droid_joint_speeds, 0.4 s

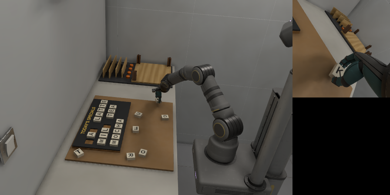R joints 54 44 -2 84 -33 20 47, 368 -487 54, 0 0 -100, 27 -96 0, 34, tips 13 16 104, 18 62 105, 4 63 105. Torso joints 573. Base. Camera 389 966 939, 3 -86 -52, -99 -8 6

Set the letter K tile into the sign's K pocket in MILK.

[-0.01, -0.23, 0.38, 0.23, 0.00, -0.07, -0.44, 0.76, 0.002, 0.006, -0.001, -0.001, -0.009, -0.003, -0.002, -0.009, 0.000, 0.000, 0.000, 0.000, 0.000]
